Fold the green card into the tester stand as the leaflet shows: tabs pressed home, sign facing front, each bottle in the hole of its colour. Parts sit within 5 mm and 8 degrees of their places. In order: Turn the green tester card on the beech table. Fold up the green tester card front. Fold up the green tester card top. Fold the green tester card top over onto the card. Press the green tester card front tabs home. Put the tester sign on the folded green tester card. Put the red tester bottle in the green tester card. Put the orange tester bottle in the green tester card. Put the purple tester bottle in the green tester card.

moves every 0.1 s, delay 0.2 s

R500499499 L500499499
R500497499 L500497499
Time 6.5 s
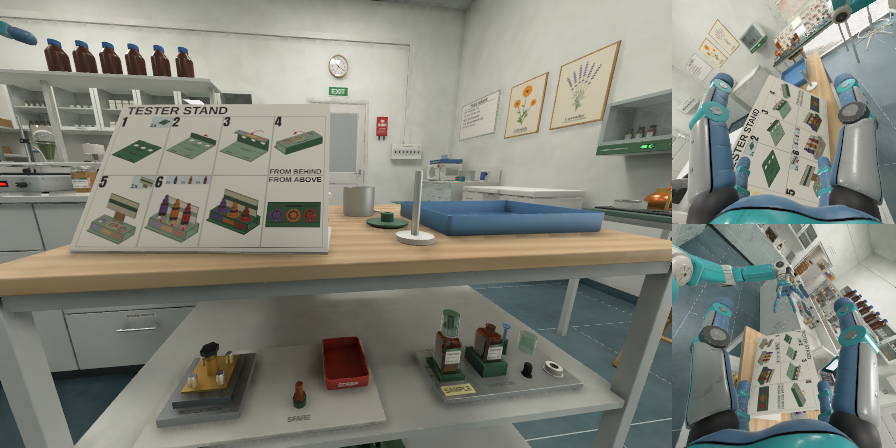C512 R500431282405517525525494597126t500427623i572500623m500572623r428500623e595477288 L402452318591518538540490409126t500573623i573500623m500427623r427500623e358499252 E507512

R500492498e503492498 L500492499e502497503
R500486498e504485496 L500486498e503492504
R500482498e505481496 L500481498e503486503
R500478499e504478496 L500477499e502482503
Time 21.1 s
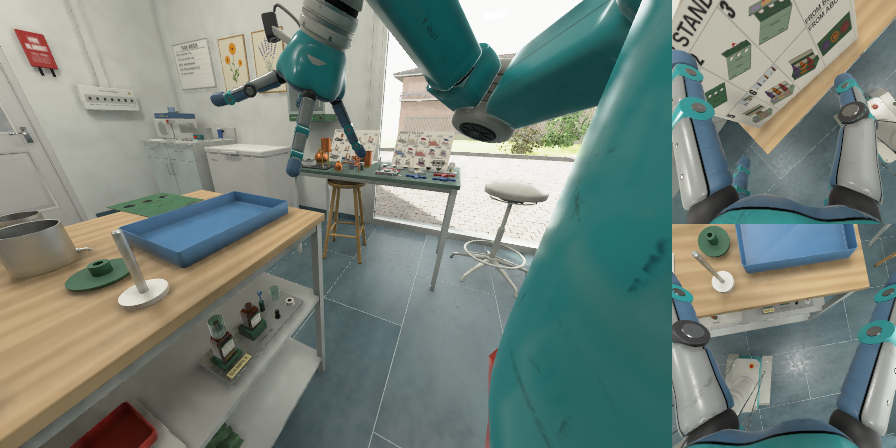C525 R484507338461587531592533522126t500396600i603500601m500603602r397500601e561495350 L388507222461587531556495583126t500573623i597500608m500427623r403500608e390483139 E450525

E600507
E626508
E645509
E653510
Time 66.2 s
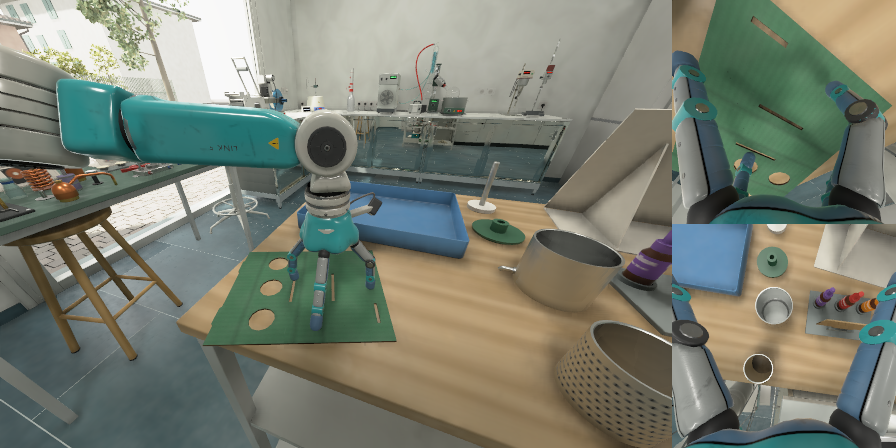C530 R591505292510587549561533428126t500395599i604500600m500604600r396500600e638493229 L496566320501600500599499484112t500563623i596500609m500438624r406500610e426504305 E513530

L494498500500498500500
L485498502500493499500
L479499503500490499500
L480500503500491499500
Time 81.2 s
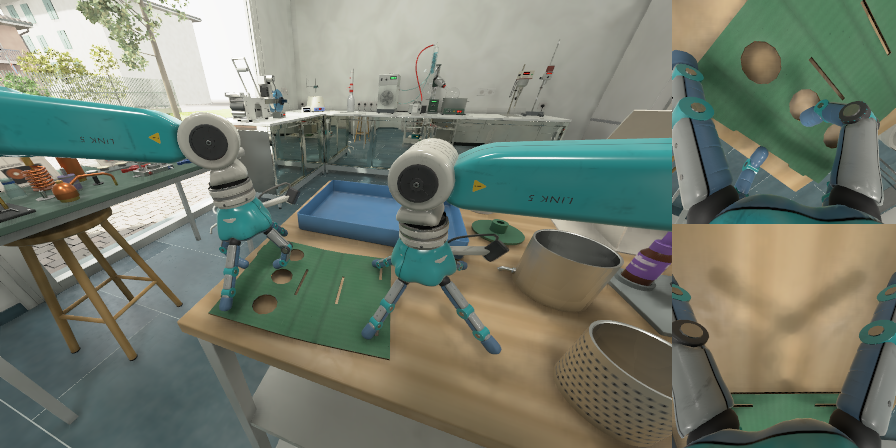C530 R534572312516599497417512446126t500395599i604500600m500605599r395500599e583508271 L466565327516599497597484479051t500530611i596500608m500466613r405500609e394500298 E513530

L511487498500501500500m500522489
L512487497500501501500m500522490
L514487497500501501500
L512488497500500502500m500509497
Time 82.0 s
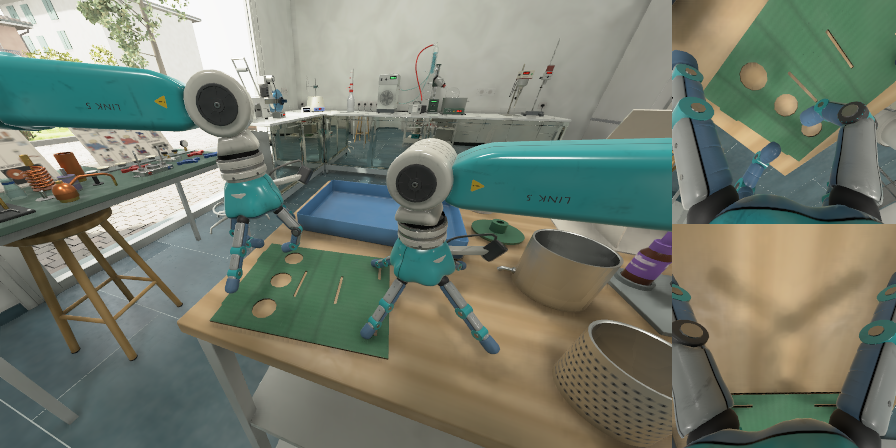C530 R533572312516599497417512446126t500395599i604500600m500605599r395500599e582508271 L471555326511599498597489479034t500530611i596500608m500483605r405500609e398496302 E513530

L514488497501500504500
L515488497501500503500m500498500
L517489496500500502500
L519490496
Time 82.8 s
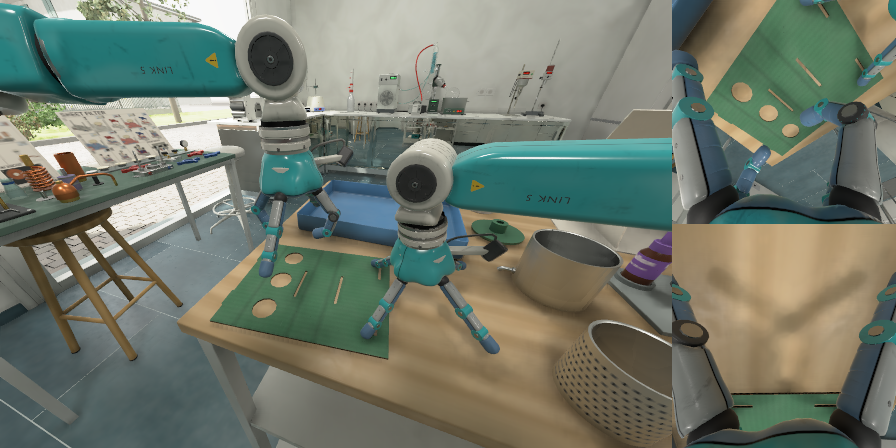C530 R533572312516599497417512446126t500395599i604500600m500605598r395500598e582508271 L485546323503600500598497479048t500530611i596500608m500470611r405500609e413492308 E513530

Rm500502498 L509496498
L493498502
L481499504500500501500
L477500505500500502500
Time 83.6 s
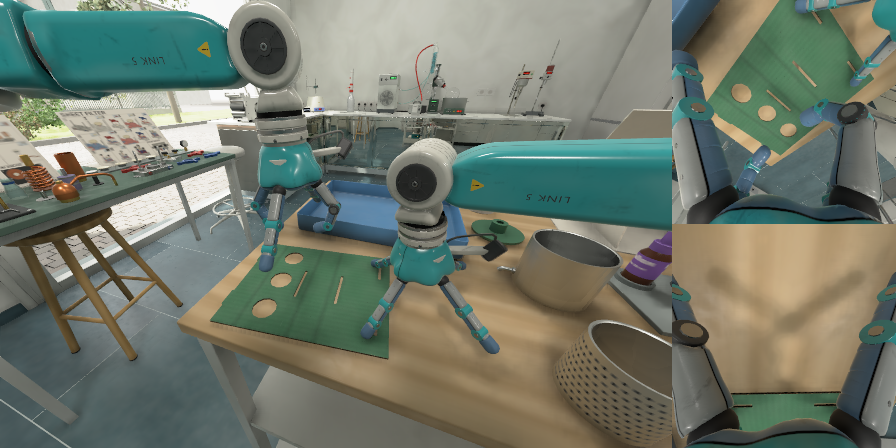C530 R533572312515599497416511446126t500395599i604500600m500605599r395500599e582508271 L483544323506600499598494479046t500529611i596500608m500470611r405500609e410491307 E513530

L474500507499500495500t500496499i498500502m500504498r500500499
L473500507497500491500t500499500i500500501m500501500r499500499
L479499505497500491500t500498499i499500501m500504499r499500499
Rr498500498 L490499503499500495500t500496498i497500503m500507497r501500500
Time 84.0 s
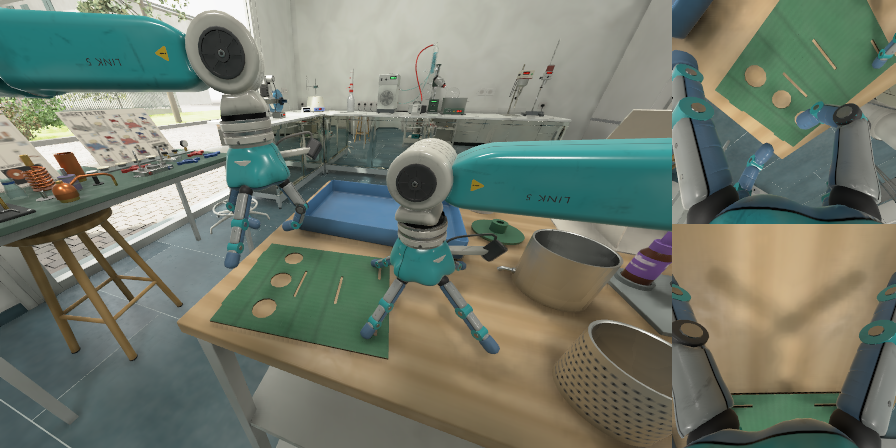C530 R533572312515599497417511446126t500395599i604500600m500605599r395500598e582508271 L472545326509600499597491479037t500525611i596500608m500475611r406500610e399490304 E513530

Lt500500501i501500499m500499501r497500497
Lr497500497
Lr494500495
Lt500501500
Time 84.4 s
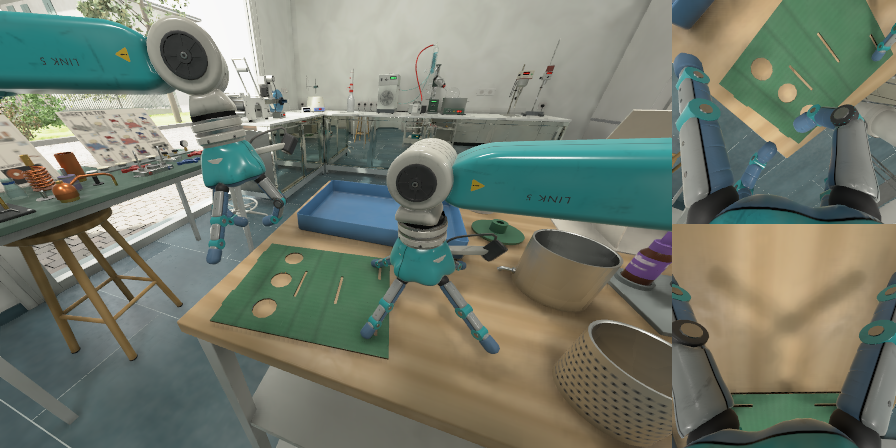C530 R533572312515599497417512446126t500395599i604500600m500605599r395500599e582508271 L467545327517598497596483479029t500522610i594500610m500479609r409500613e392490300 E513530

Lr497500497
Rr497500496 Lr499500499
hold
hold
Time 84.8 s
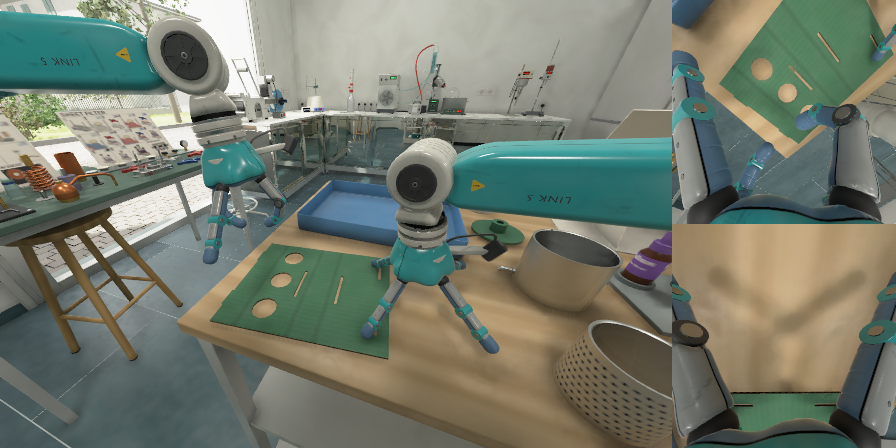C530 R533572312516599497417512446126t500395599i604500600m500605599r395500600e582508271 L467545327517598497596483479036t500524611i596500608m500476611r404500609e392490300 E513530

hold
L500500501
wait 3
L494517502t500506500m500494500
Rr498500496 L489533503
L488539503
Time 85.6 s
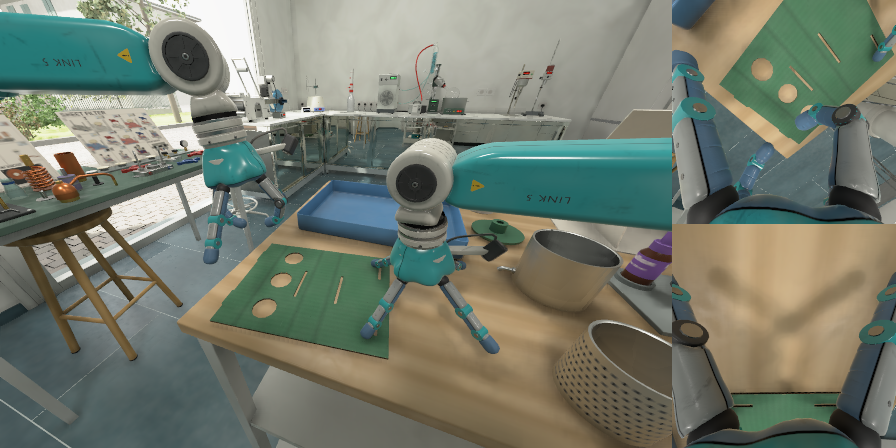C530 R533572312516599497417512446126t500395599i604500600m500605599r395500599e582508271 L467545327517599497596483479036t500524611i596500608m500475611r404500609e392490300 E513530

L490535503
L493529501
L496523501500499500500
L498518501
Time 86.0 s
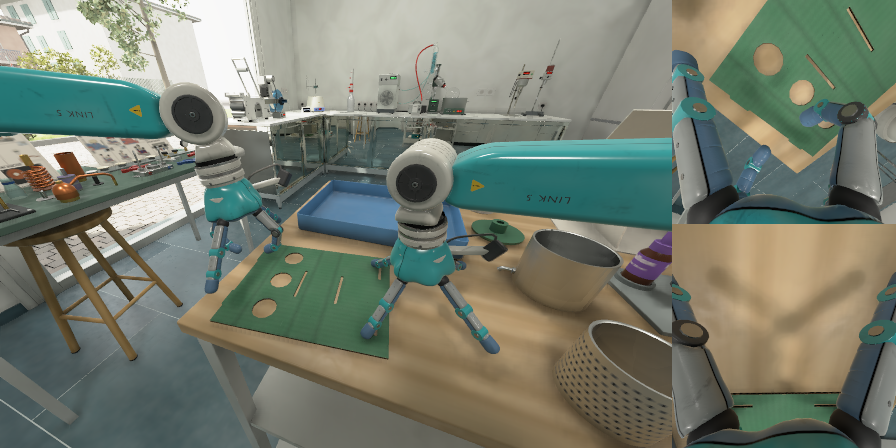C530 R533572312516599497417511446126t500395599i604500600m500605599r395500598e582508271 L462562328517599496596483479047t500530611i596500608m500470611r404500609e390498296 E513530

L499515500
L500510500
L501507500
L502504500
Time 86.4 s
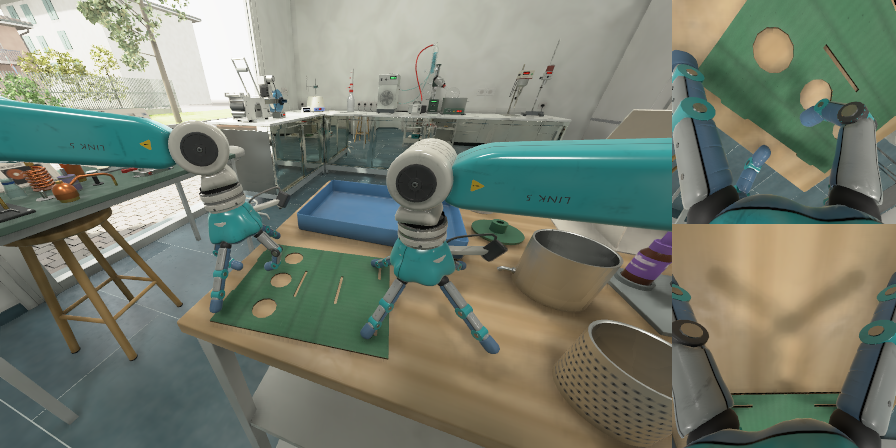C530 R533572312516599497417511446126t500395599i604500600m500605599r395500598e582508271 L461569328517599496596483480047t500530611i596500608m500470611r404500609e391501296 E513530

Rr498500497 L503502500
Rm500502497 L504501499
L504501499
L505500499
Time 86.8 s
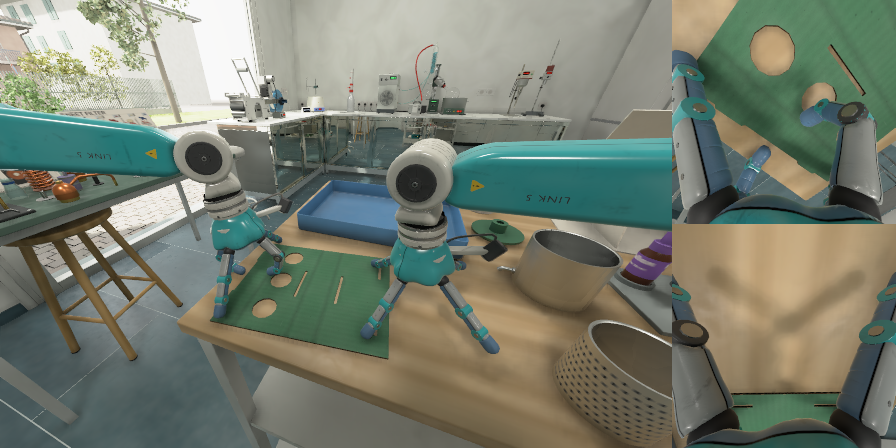C530 R533572312516599497417512446126t500395599i604500600m500605599r395500598e582508271 L462571328517599497596483480047t500530611i596500608m500470611r404500609e392502296 E513530

L505500499
L505500499
L505500499m500500501
L506501498
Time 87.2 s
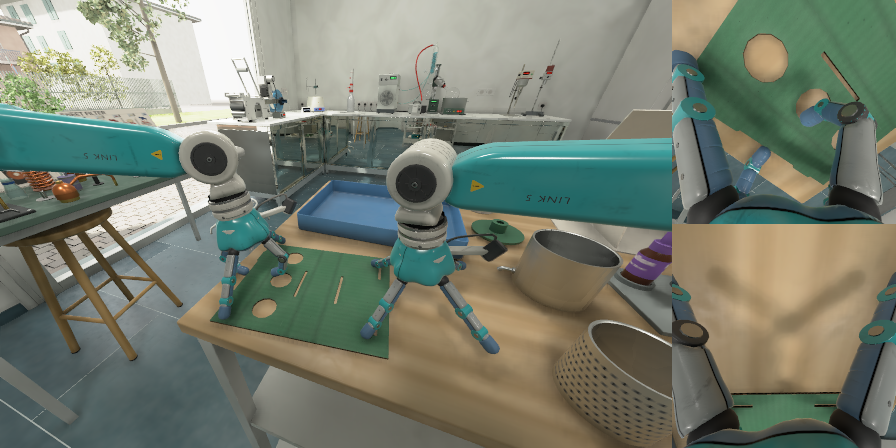C530 R533572312516599497417512446126t500395599i604500600m500605598r395500598e582508271 L464571328516599497596483480048t500530611i596500608m500469611r404500609e394503296 E513530

L507501498m500503501
hold
Rr499500498 Lm500507501
Lm500508501
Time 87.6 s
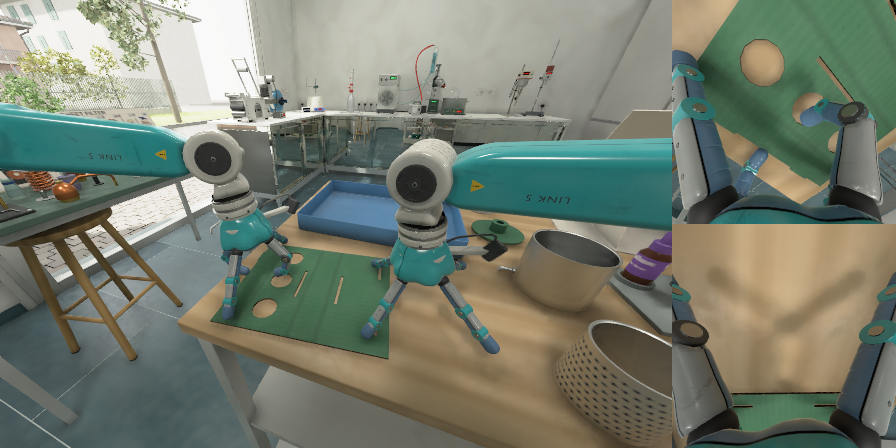C530 R533572312516599497417512446126t500395599i604500600m500605598r395500598e582508271 L466571328516599497597484480053t500530611i596500608m500464611r404500609e395503297 E513530

Lm500509500
Lm500510500
Rm500501498 Lm500511500
Lm500512500
Lm500513499
R501507498 Lm500513499
R501501499 L500501500m500513498
R500495499 L494500501499501497500m500514498
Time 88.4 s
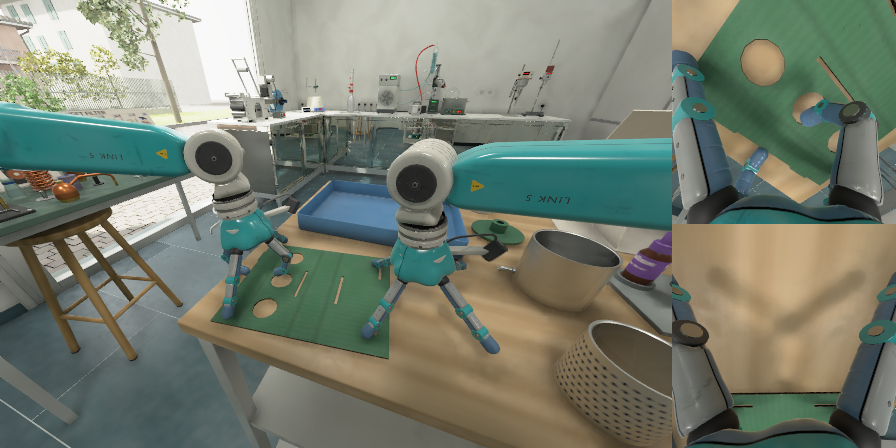C530 R533572312516599497417512446126t500395599i604500600m500605599r395500599e583508271 L465571328515599497597485480051t500530611i596500608m500466612r404500609e395503297 E513530

R497490500499500496500 L491495502499501496500
R492488501 L488490502499500495500
R483490503500500501500m500502498r498500498 L487487502499500493500m500498500
R473495505501500504500 L486487502498500490500m500492501
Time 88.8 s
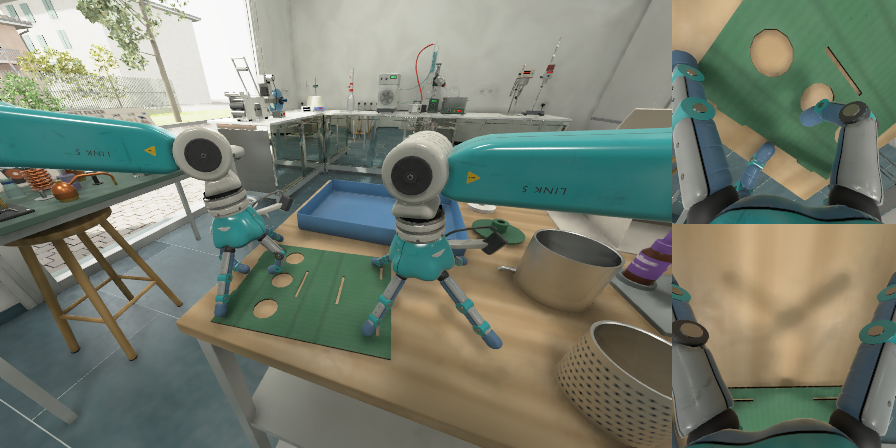C530 R532569312519598496417514446126t500395599i604500600m500604600r396500600e580506272 L462569328520598496596480479039t500530611i596500608m500478610r404500609e390501295 E513530

R466500507502500505500m500502498r499500498 L484490503497500487500m500492501
R464502508502500505500 L483493503496500485500
R471504506501500504500 L483495503496500484500m500497500
R482506503 L483495503496500484500
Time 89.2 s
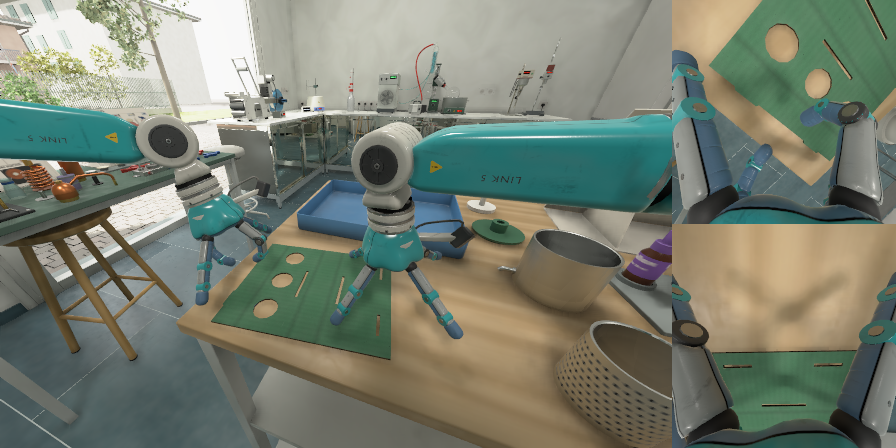C530 R518569315512599498416509446126t500395599i604500600m500603601r397500601e570506274 L456565329537592492590462480046t500530611i596500608m500471611r404500609e381500289 E513530

R491507501 L483495503496499484500
R495507500 L484495503497499485500
R498508500 L490497502498500491500
R500507499r497500496
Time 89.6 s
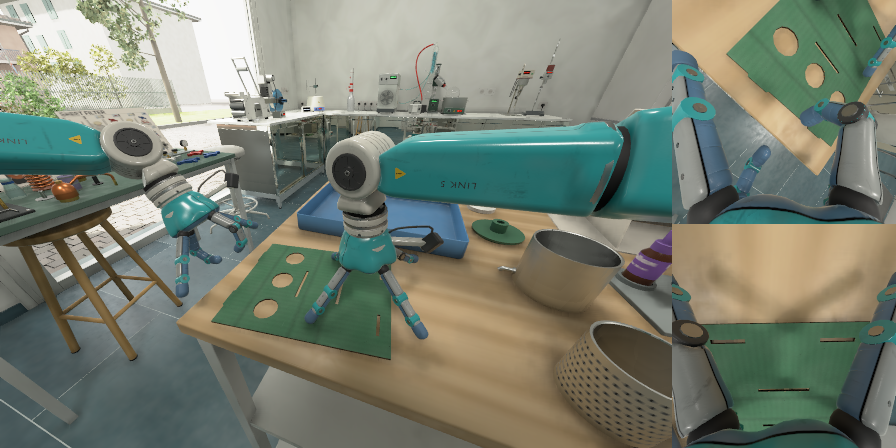C530 R513572316511599498416508446126t500395599i604500600m500604600r398500602e564507273 L449563331558581488579441483047t500530611i596500608m500470611r404500609e375502282 E513530

R501505499r497500497
R499504499r497500497 L500499499500500500500
R493503501
R486504502r497500496
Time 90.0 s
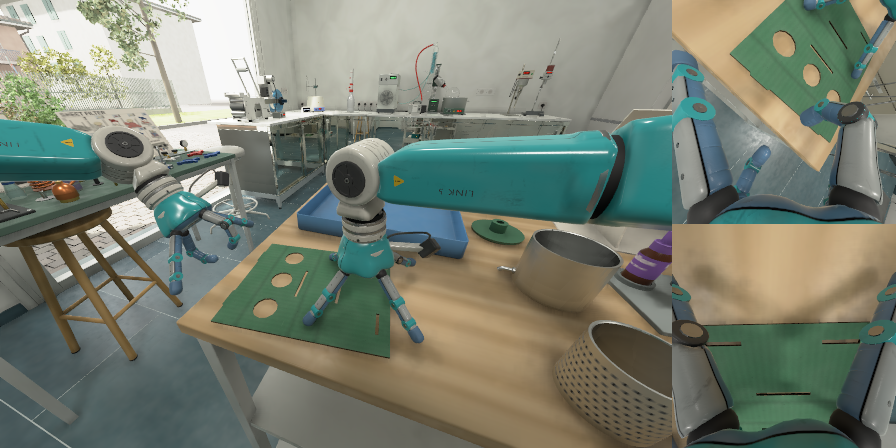C530 R512573316509600499416507446126t500395599i604500600m500604600r396500601e564508273 L448563331560579487577439483048t500530611i596500608m500470611r404500609e375502281 E513530

R481503503m500502498r497500496
R481503503r497500496
R482503502m500502497
R489503500
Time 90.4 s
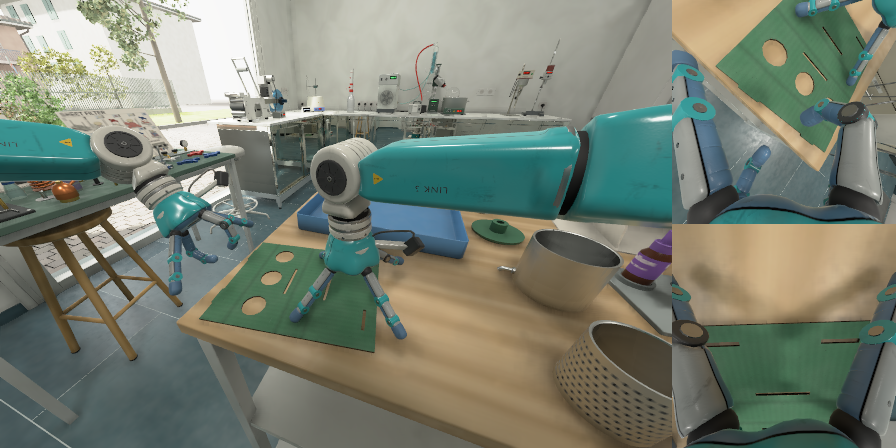C530 R506573318508600498416506446126t500395599i604500600m500604600r395500600e558507273 L448563331560579487577439483048t500530611i596500608m500470611r404500609e375502281 E513530

Rm500502497r497500496
Rm500502497
hold
hold
Rr497500495 L504502513
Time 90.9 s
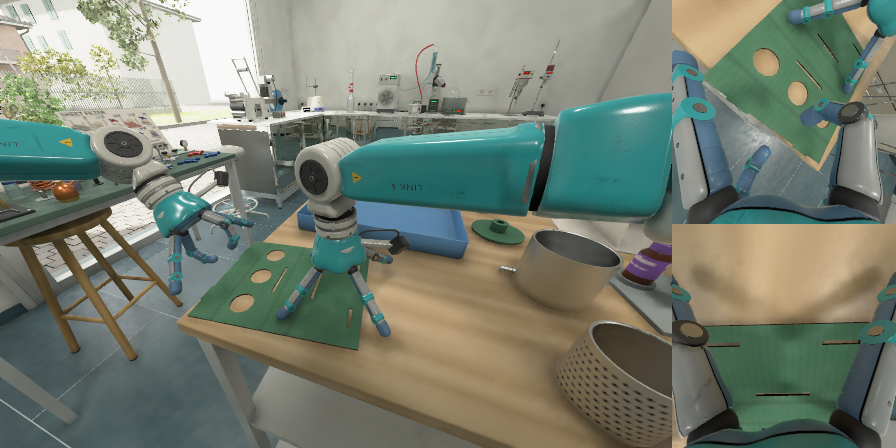C530 R502573319508600499416506446126t500395599i604500600m500605599r395500599e552505273 L448562331560579487577439483048t500530611i596500608m500470611r404500609e375502281 E513530

L508505526
L511506531
L510506529
Re494496501 L506503518
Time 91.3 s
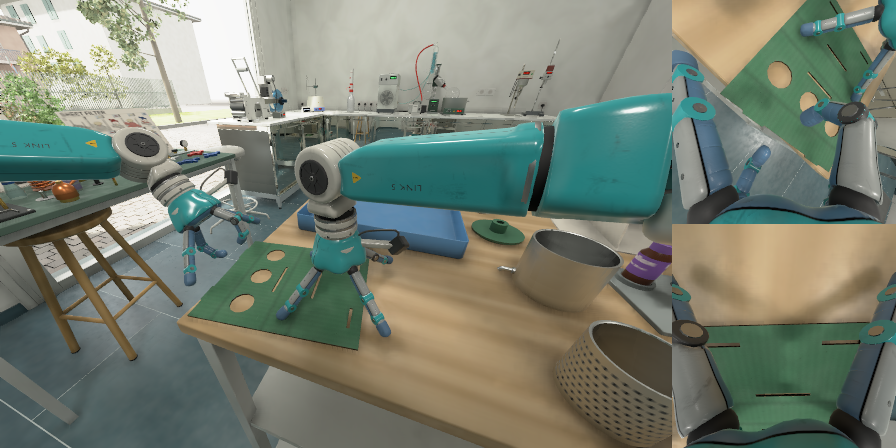C530 R502574319508600499416506446126t500395599i604500600m500605599r395500599e552505273 L450564338560579487577438484048t500530611i596500608m500470611r404500609e379504285 E513530

Re494490503
Re494488504 L499499500500499500500
Re493488504
R500504498 L502501507
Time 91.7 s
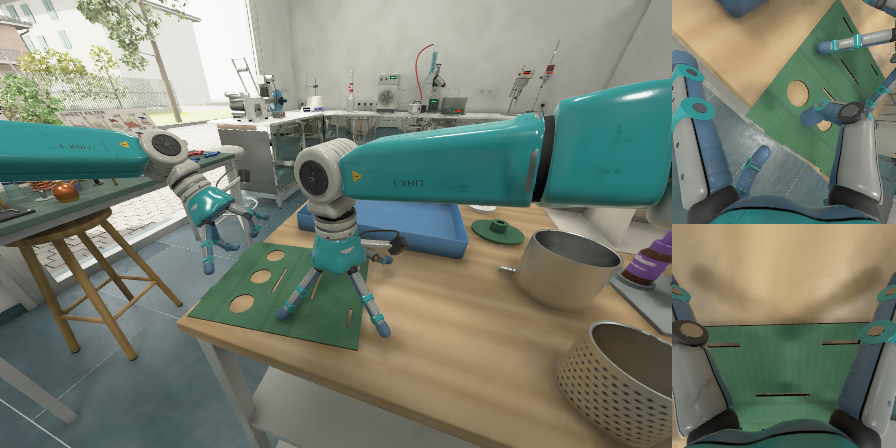C530 R502574319508600499416506447126t500395599i604500600m500605599r395500599e552504274 L452566345560579487577438484048t500530611i596500608m500470611r404500609e386506290 E513530

R500505498 L507503520
R500507498 L508506521
R500508498 L507507513
R500508498 L504508504
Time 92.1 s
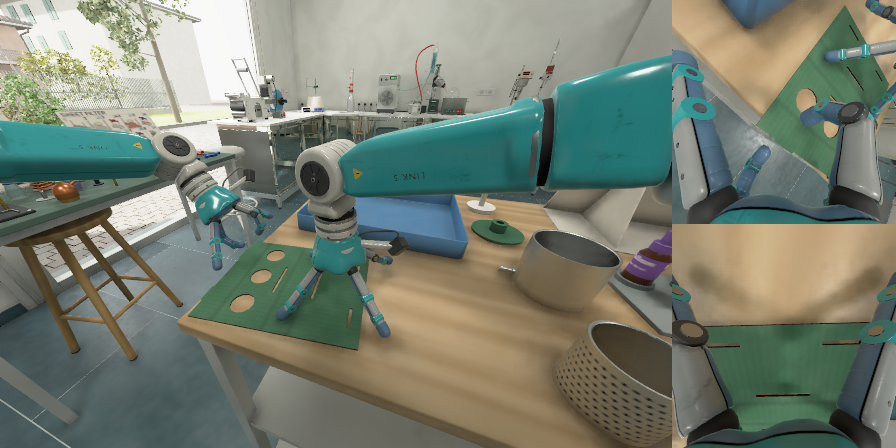C530 R502574319508600499416506446126t500395599i604500600m500605599r395500599e552500275 L454567350561579487577438484048t500530611i596500608m500470611r404500609e390507292 E513530

L503508501
L503506500
R501507497 L504503500
L505501499
